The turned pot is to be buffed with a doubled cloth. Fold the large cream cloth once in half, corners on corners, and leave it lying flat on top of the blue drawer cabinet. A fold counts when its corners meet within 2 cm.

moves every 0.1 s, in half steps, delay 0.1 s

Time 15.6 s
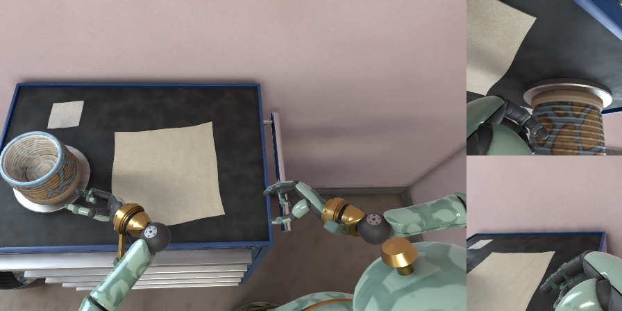C564 R527674305418556484486507599032t513509605i513570606m505536562e620637291 L426680307401489512499430428033t513492604i513430606m505464562e447667238

R487520494503500493500 L502508477507490450500e504518489
R485520495505500493500 L508504478509492450500e502508487
R485520495505500495500 L513504479511496449500e504508487
R487520494505500495500 L519504480513498449500e506514487
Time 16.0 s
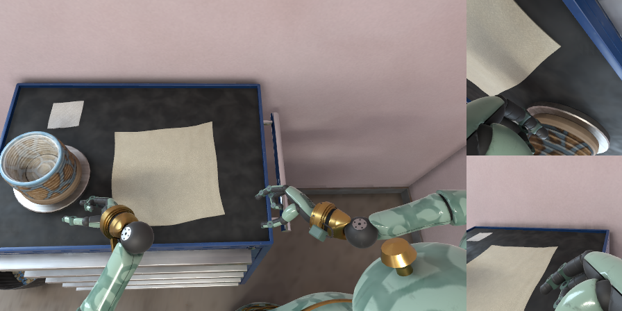C564 R523679304421560486486505599032t513509605i513570606m505536562e614638294 L427683302404528507477440423033t513492604i513430606m505464562e448671234

R486520492503500493500 L523504482513498449500e504512487
R487520494503500493500 L525504483515500450500e506518487
R487520494505500495500 L529504482518502452500e509522482
R487520494505498495500 L531506482520502452500e512524477
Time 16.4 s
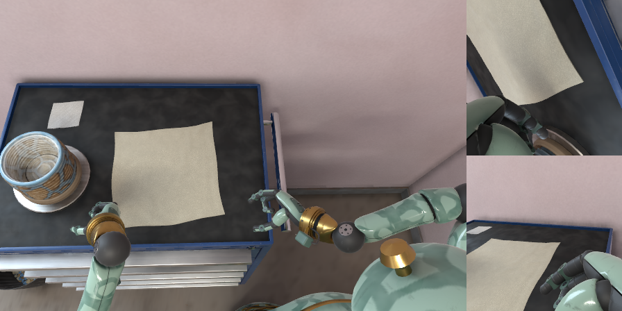C564 R519684303424564488486502599032t513509605i513570606m505536562e608639296 L433685299422561513458463417033t513492604i513430606m505464562e449676230

R487520494503498495500 L532506484520504454500
R489516496503500495500 L530506484519506462500
R491514498503500495500 L526506487519504468500e516526479
R495510497 L520504488514504475500e512514477
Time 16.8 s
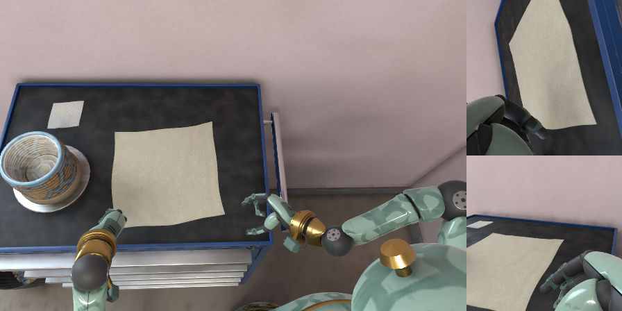C564 R516688303427567488485501599032t513509605i513570606m505536562e602640297 L440687296444579526448491415033t513492604i513430606m505464562e453683226

R497508496502500498500 L516502489511504484500
L513502494508502490500
R502502498
R502500498
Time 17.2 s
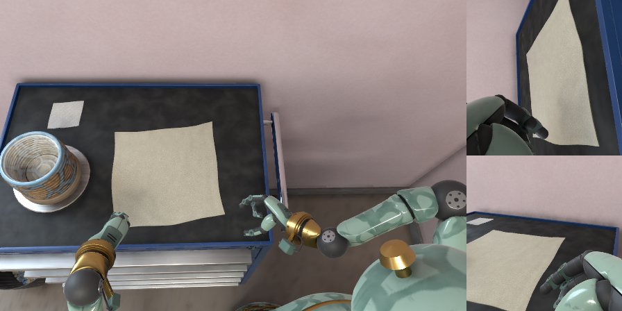C564 R516689303428568489485500599032t513509605i513570606m505536562e601641298 L442687295452582532446501416033t513492604i513430606m505464562e455685223

hold
hold
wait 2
R505500495 L503498495
hold
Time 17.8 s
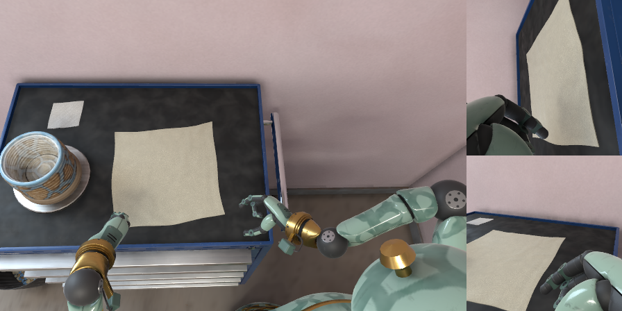C564 R516689302428568489485500599032t513509605i513570606m505536562e601641297 L442687295452582532446500416033t513492604i513430606m505464562e455685223

L503500495
hold
hold
R496500511
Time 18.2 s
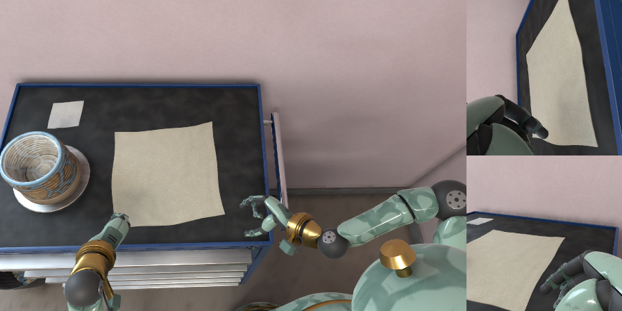C564 R516689302428568489485500599032t513509605i513570606m505536562e601641297 L442687295452582531446500416033t513492604i513430606m505464562e456685223

R488502525
R481504542
R474504556
R467508567
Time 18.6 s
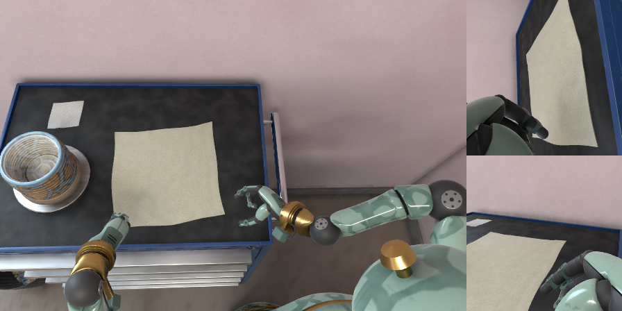C564 R511690312428568489485500599032t513509605i513570606m505536562e598641298 L443687295452582531446500416033t513492604i513430606m505464562e456685223

R463510576
R464512580
R464516580e443522500
R467522573 L504498497
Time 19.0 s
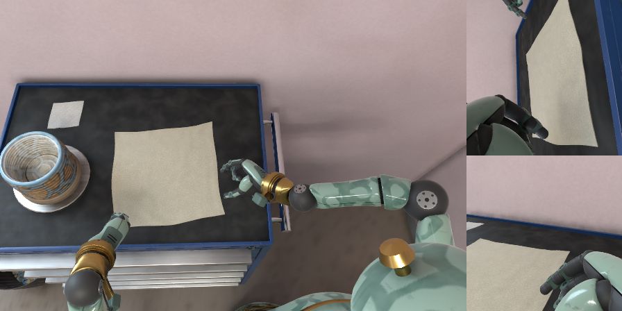C564 R502693330428568488485501599032t513509605i513570606m505536562e588644298 L442687295452582531446500416033t513492604i513430606m505464562e456685223

R471526564
R478528547
R485526529504502501500
R495522515
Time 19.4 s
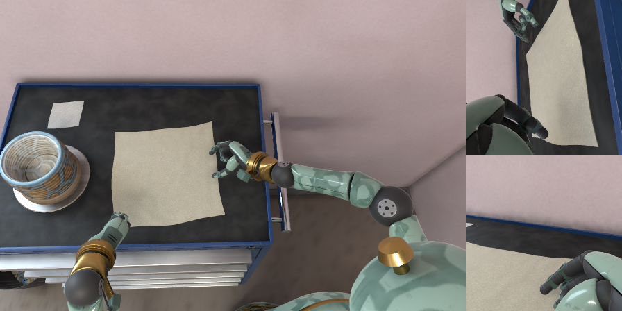C564 R496699341428568489485500599032t513509605i513570606m505536562e576649296 L442687295452582531446500416033t513492604i513430606m505464562e456685223

R501518504
R504518497
R505516495
R505510493
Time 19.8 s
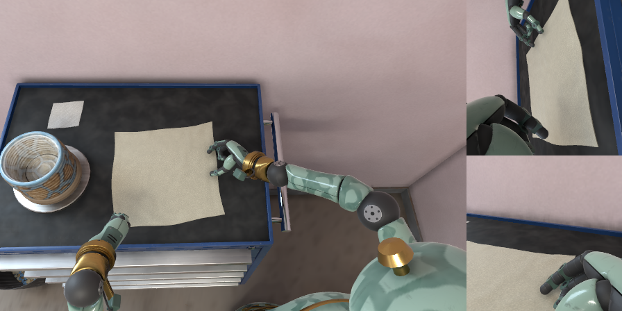C564 R496703343427568490485499599032t513508605i513570606m505536562e574652296 L443687295452582531446500416033t513492604i513430606m505464562e456685223

hold
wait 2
Rt499503500i500499500
Rt499507499i500494499m500500499
Rt499510499i500491499m500500497
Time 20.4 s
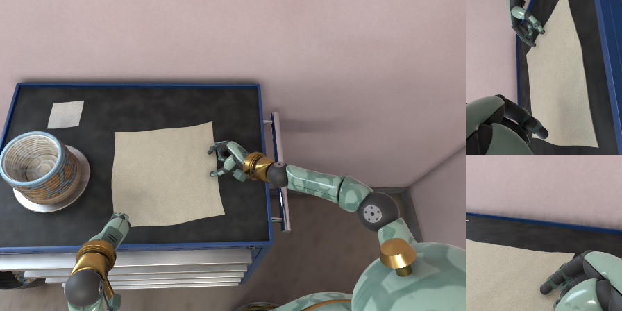C564 R496703343427568490485499599031t514510605i513570605m505536562e574653296 L443687295452582532446500416033t513492604i513430606m505464562e456685223

Rt499510499i500492499
R505502495t499508499i500494500m500500497
Rt499504500i500497500m500500497
hold
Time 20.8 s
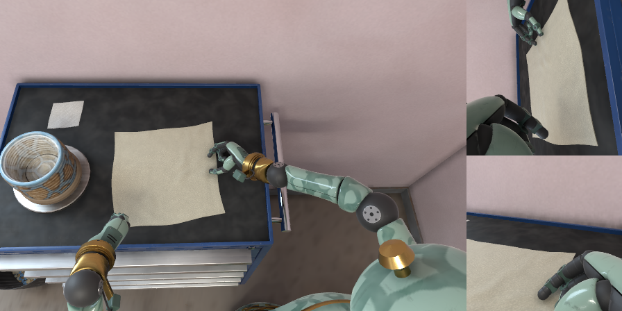C564 R496703343427568490485499599016t514520604i513561605m505536559e574653296 L442687295452582531446500416033t513492604i513430606m505464562e456685223

Rm500500498
Rm500501500
Rt499504500i500496500
R505504493t499506499i500494499m500500499
Rt499507499i500493499m500500498
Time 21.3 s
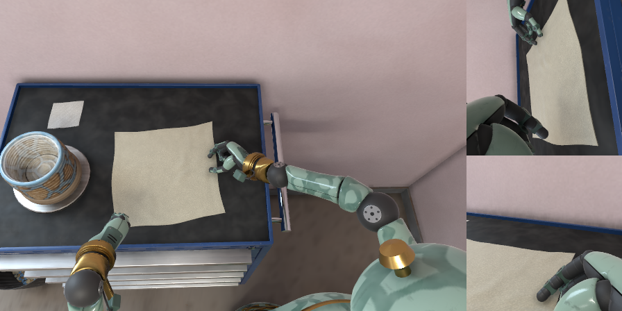C564 R496703343427568490485499599012t515522604i513558605m505537557e574653296 L443687295452582532446500416033t513492604i513430606m505464562e456685223

Rt498506499i500494499
Rt498503500i500497500m500500498
Rt498500500i500500501m500500499
Rm500500501
Rt498503499i500497499
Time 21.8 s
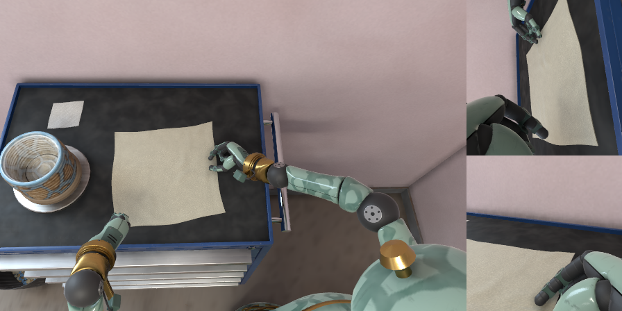C564 R496703343427568490485499599006t515527604i514553605m505537555e574653296 L443687295452582532446500416033t513492604i513430606m505464562e456685223

Rt499505499i500495499m500501500
Rm500501498
R503504495
Rt499503499i500497499
Rm500500499
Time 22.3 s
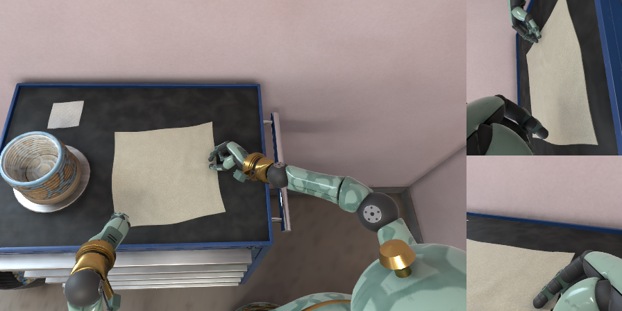C564 R496703343427568490485499599000t515531603i514549604m505538554e574653296 L443687295452582531446500416033t513492604i513430606m505464562e456685223

Rt499503500
Rt499502500
hold
Rt499502500i500498500
Rt499505499i501495499
Rt499505498i501494498
Rt499506498i501494498
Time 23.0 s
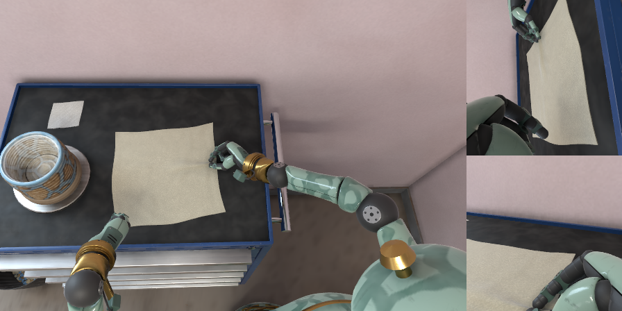C564 R496703343427568490485499599000t515534603i514547603m505538553e574653296 L443687295452582531446500416033t513492604i513430606m505464562e456685223

R505500493
R505498493
R503496495
Rt498501500i499499500
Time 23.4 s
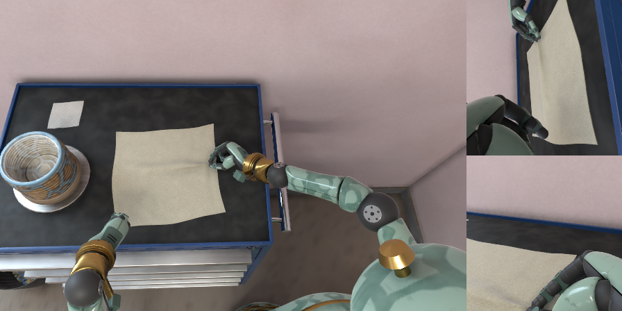C564 R496703343428568490485499599000t515535602i514546603m505538553e574653296 L442687295452582531446500416033t513492604i513430606m505464562e456685223

R505498493t498498501i499501501
Rm500500501
Rt499500500m500499502
Ri500499500
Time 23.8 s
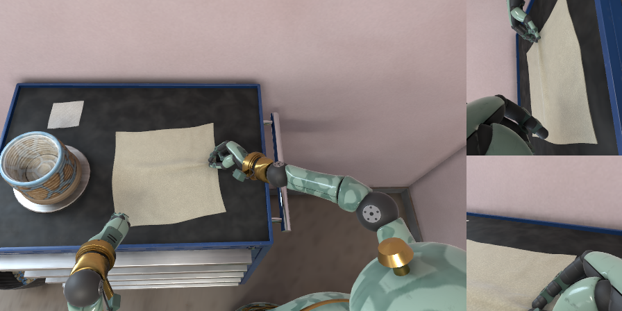C564 R496703343428568490485499599000t513534603i514547604m505537554e574652296 L443687295452582531446500416033t513492604i513430606m505464562e456685223

hold
Rt500501500
Ri500499500
Rt500502500i500498500
Ri500497499
Rt500503499
Ri500497499
hold
Rm500501499
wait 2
R505494493
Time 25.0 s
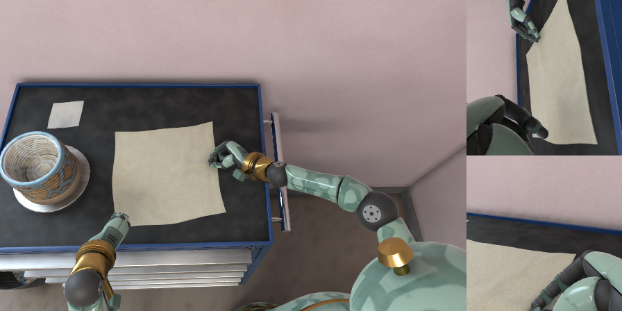C564 R496703343428568490485499599000t513535603i514545604m505538554e574652296 L443687295452582531446500416033t513492604i513430606m505464562e456685223

R505490493t500498500i500502500m500500501
R507490493t500485502i499514502m500499503
R507492493t500473502i499525502m500499507
R505492493t500473501i499525501m500499504
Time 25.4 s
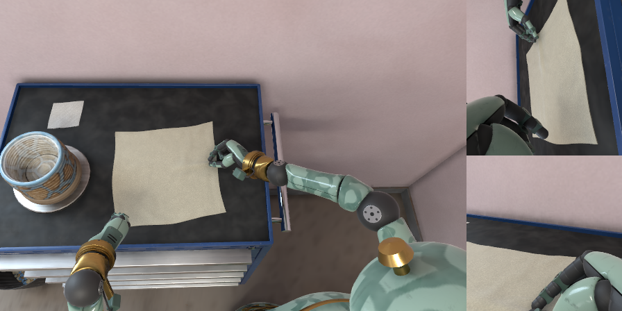C564 R496701343428568490485499599004t513528604i513553605m505537556e574650295 L442687295452582531446500416033t513492604i513430606m505464562e456685223

R505492493m500500502
R507494493m500500503
R507496493
R505496493
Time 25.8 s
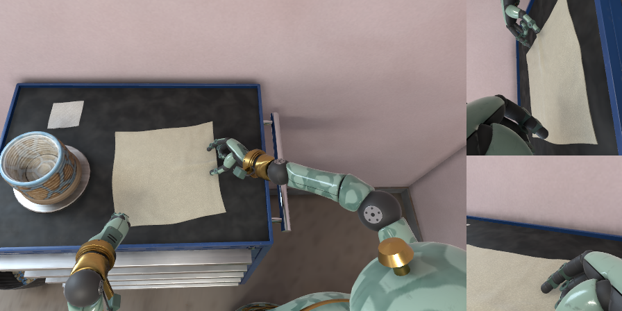C564 R496699343428568490485499599036t513506605i513573606m505536561e573649295 L442687295452582531446500416033t513492604i513430606m505464562e456685223

R504496491
hold
R507498493
hold
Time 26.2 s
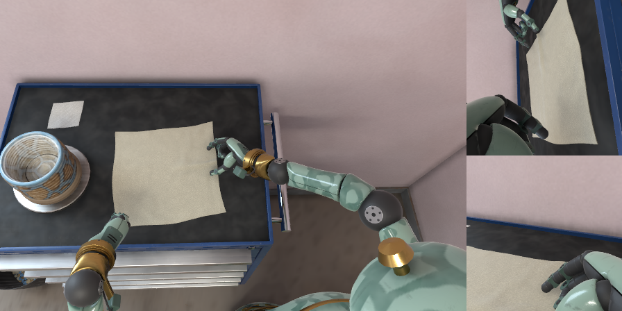C564 R496698343428568490485499599037t513505604i513574606m505536562e573648295 L443687295452582531446500416033t513492604i513430606m505464562e456685223

R505498493
hold
hold
hold
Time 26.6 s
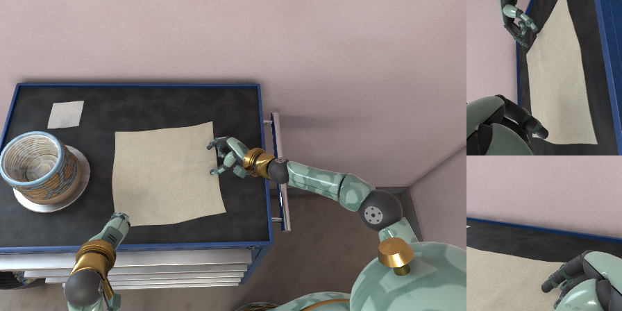C564 R496698343428568490485499599037t513505604i513574606m505536562e573647294 L443687295452582531446500416033t513492604i513430606m505464562e456685223

hold
R509514492
R511526492
R509524494
R507516493
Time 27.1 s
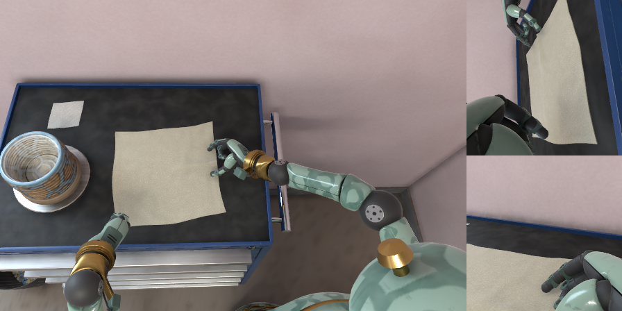C564 R496701343427568490485499599037t513505604i513574606m505536562e575652296 L443687295452582531446500416033t513492604i513430606m505464562e456685223

R504510491
R505506493
hold
Rt498500500
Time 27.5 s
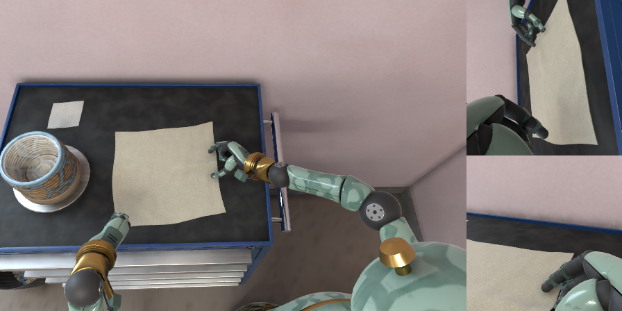C564 R497703343427568490485499599037t514505605i513574606m505536562e575653296 L443687295452582532446500416033t513492604i513430606m505464562e456685223

hold
hold
Rt498501500
R503506495502500500500t498506500i500495500m500500499
Rt499509500i500492500m500500497
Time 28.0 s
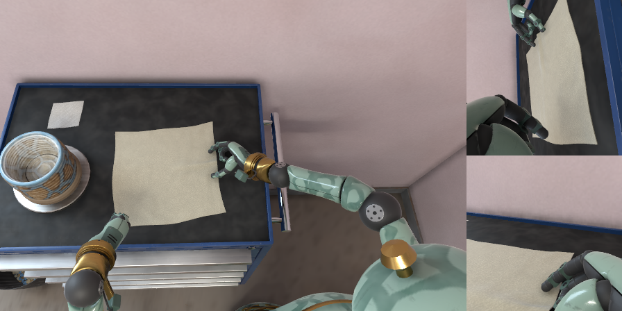C564 R497703343427568490485499599037t515506605i513574606m505537562e575653296 L443687295452582532446500416033t513492604i513430606m505464562e456685223

hold
Rt498509500i500493500m500500497
Rt498508499i500492499m500500497
Rt497505499i499494499
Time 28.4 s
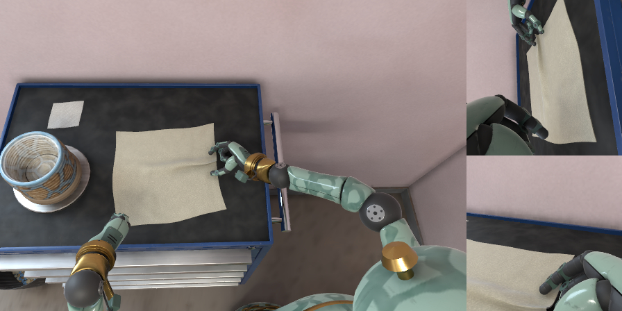C564 R497703343427568490485498599025t516514605i514568606m505537558e575653296 L443687295452582531446500416033t513492604i513430606m505464562e456685223

Rm500500497
R503504493i499497500
Rt497503500i499496500m500501500
R503506493t498506499i500492499
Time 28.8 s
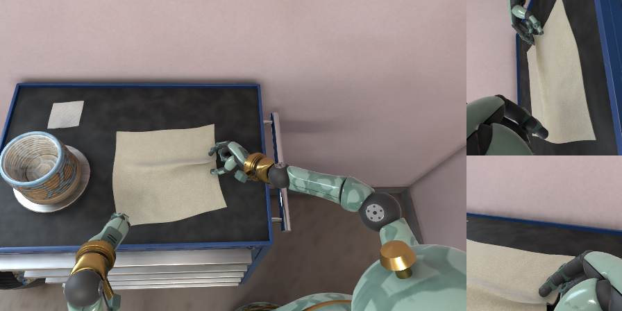C564 R497703343427568491485498599022t515516604i514566605m505537556e575654296 L443687295452582531446500416033t513492604i513430606m505464562e456685223

Rt498507499m500500499
Ri500492499m500500498
Rt498506500i500494500
Ri500494500m500501498
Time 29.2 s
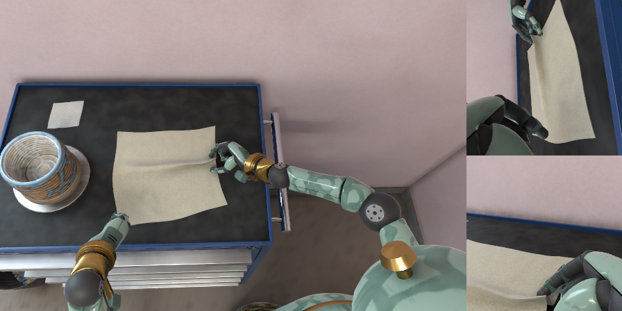C564 R497703343427568491485498599014t515522603i514560605m505537555e575654296 L443687295452582532446500416033t513492604i513430606m505464562e456685223

hold
hold
Ri499498500m500499501
Rt497500500m500499503
Rt497501500i499498500m500499504
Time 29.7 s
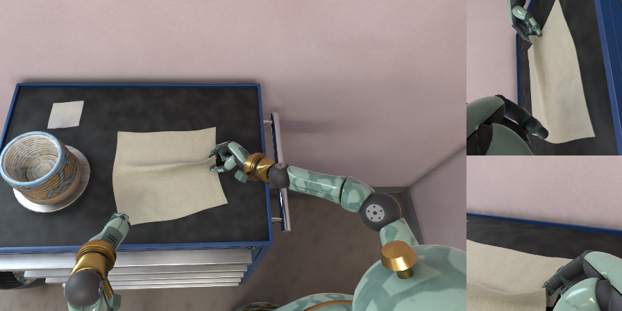C564 R497703343427568491485498599010t515524604i514557605m505537554e575654296 L443687295452582532446500416033t513492604i513430606m505464562e456685223

Rt498505499i500494499m500500502
Rt498506499i500493499m500500499
Rm500500498
Rt499504499i500494499m500500498
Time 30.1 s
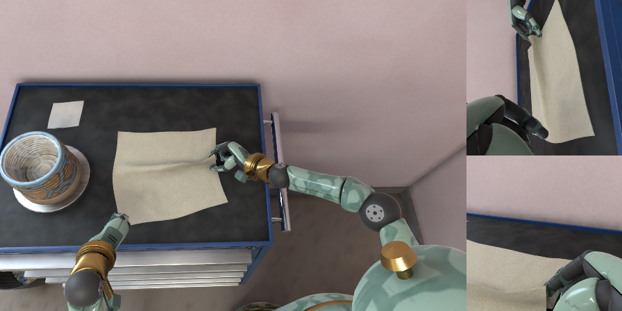C564 R497703343427568491485498599005t515528603i514554605m505537556e575654296 L443687295452582531446500416033t513492604i513430606m505464562e456685223

Rt498504499m500500498
Ri499495499m500501498
Ri500496499
Rt499502500i500496499
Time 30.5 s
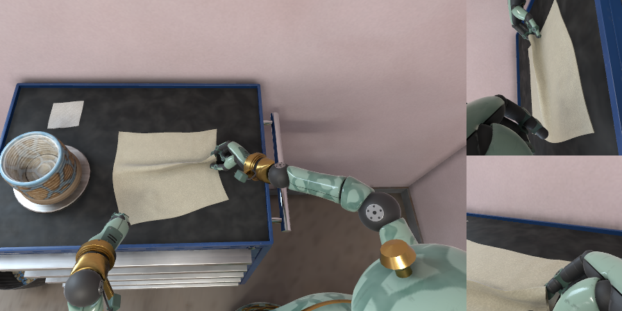C564 R496703343427568491485498599000t514531603i514551604m505538553e575654296 L443687295452582531446500416033t513492604i513430606m505464562e456685223

Rt499501500i500498499
Rt499504499i500495498
Rt499505498i500494498
hold
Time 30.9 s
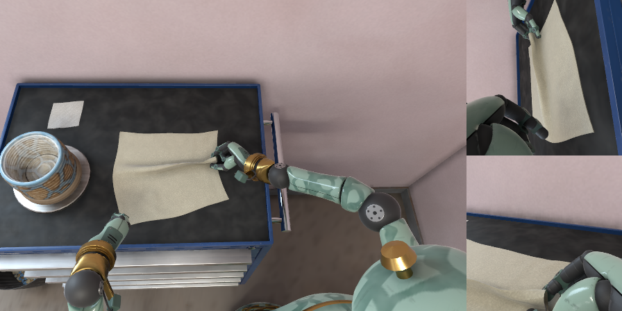C564 R497703343427568490485498599000t515533602i514547603m505538553e575654296 L443687295452582532446500416033t513492604i513430606m505464562e456685223

R503502495t499505499
R503500493
Ri501495499
R503498495t499506498
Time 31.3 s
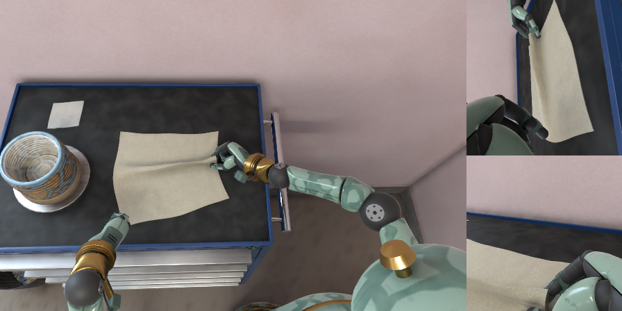C564 R496703343427568490485499599000t515534603i514547603m505538553e575653296 L443687295452582531446500416033t513492604i513430606m505464562e456685223

Ri501494498
Rt499505499i500495499
R505498493t499501500i500499500
Rt499500500m500500501
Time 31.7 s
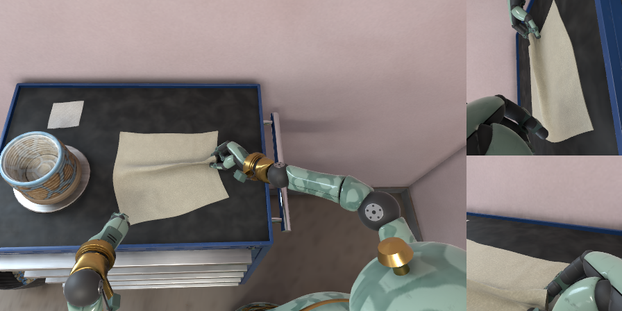C564 R496703343428568490485498599000t514534603i514547604m505538553e575653296 L442687295452582531446500416033t513492604i513430606m505464562e456685223

Rt499501500
Rm500499502
hold
Rt500502499i500498499
Rt500503499i500497499
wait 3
Rm500501499
Rt500504499i501496499
hold
Rm500500499
Rt500505498i501495498
hold
hold
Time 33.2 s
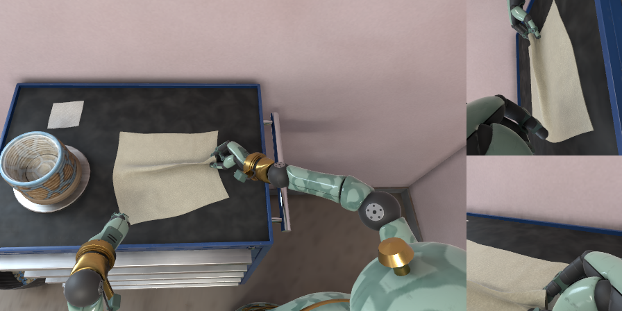C564 R496703343428568490485498599000t514534604i514546604m505538553e575653296 L443687295452582531446500416033t513492604i513430606m505464562e456685223

hold
Ri501494498
Rt500506498
hold
Ri500493498
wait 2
Rt500507498
hold
R505496493
R505484493t500508497
R503474493i501493497
R501466492
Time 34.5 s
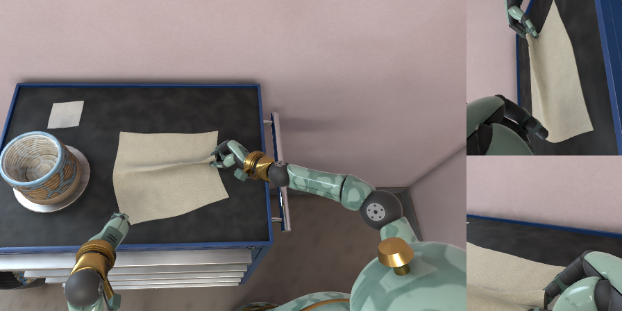C564 R496700343428568490485499599000t513534604i514546604m505538553e575650295 L443687295452582531446500416033t513492604i513430606m505464562e456685223

R501464492e488470488
R503466493e497482494
R503472493e502492498
R504480491e504498501
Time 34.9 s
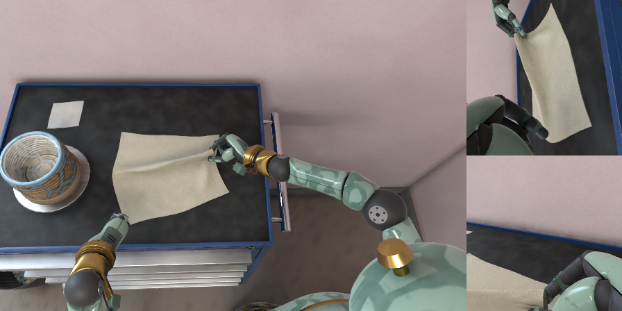C564 R495692343428568490485498599000t513534604i514547604m505538553e574644294 L442687295452582531446500416033t513492604i513430606m505464562e456685223

R504486491e505502503
Re500504502
hold
hold
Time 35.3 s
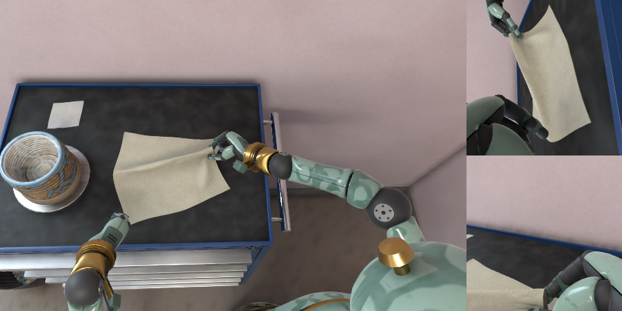C564 R495690342428568490485498599000t513534604i514547604m505538553e575644294 L443687295452582531446500416033t513492604i513430606m505464562e456685223

hold
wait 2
L502500510499496494500
L500500524498494490500
L499502539497490484500
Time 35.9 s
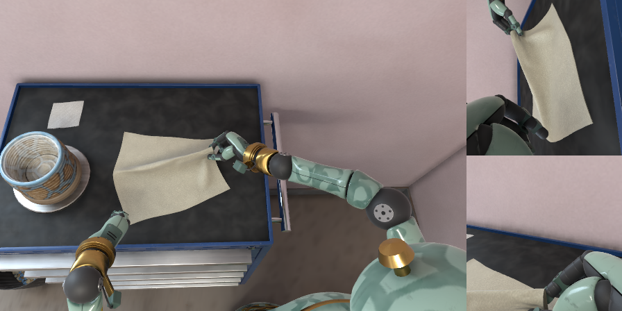C564 R495690342428568490485498599000t513534604i514547604m505538553e575644294 L442688298454584530448501415033t513492604i513430606m505464562e454683225

L497504549496488480500
L496504556496486476500e472446534
L498504557495482472500e474440533
L500506553497482472500
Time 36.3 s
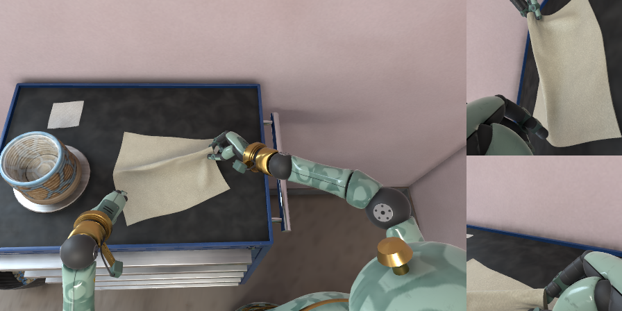C564 R495690343428568490485499599000t513534604i514547604m505538553e575644294 L441689310467592521459506409033t513492604i513430606m505464562e448673232

L499506549497482472500
L498506543497482472500
L497506539497482472500
L496508533495482472500
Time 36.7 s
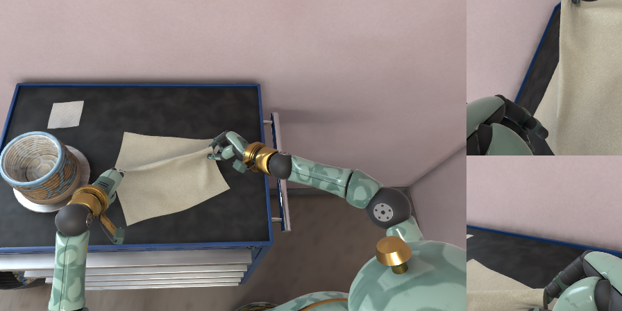C564 R495690343428568490485498599000t513534604i514547604m505538553e575644294 L441691321486598514473510404033t513492604i513430606m505464562e446662240

L497510529495482472500
L498510525497482472500
L500508522497482474500
L499510518495484474500
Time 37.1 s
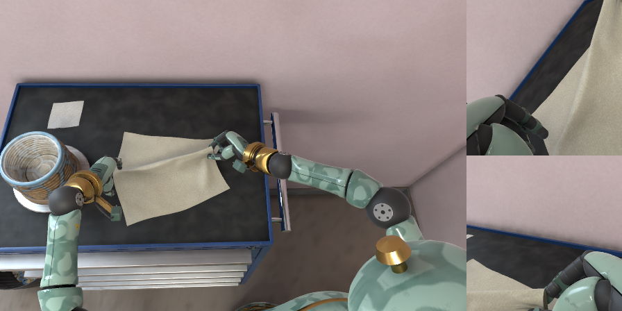C564 R495690343428568490485499599000t513534604i514547604m505538553e575644294 L440694327505599509489510401033t513492604i513430606m505464562e447652247

L501510514495484472500
L502510510495482472500
L501510508495482472500
L501510506497482474500
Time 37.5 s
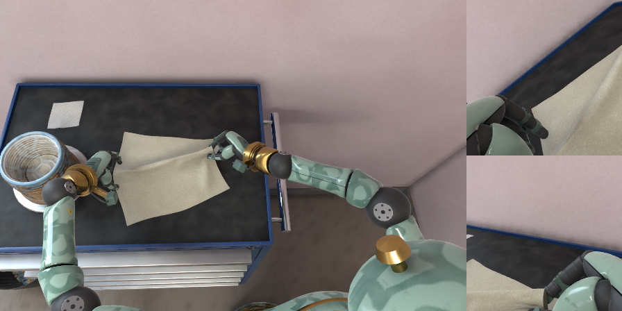C564 R495690343428568490485499599000t513534604i514547604m505538553e575643294 L439696331525596507505506400033t513492604i513430606m505464562e449650254

L503510504497484474500
L504510499496486478500
L504508497497490484500
L506512497498494490500
